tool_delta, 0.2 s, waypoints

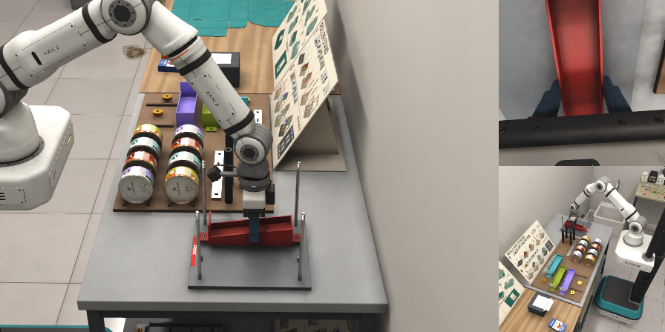R 19 997 1299, 2 100 0, 1 0 100, 53. Base. Camera 1044, 0 54 84, 100 -1 0

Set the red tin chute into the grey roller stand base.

R500500507500500500496 B500500500
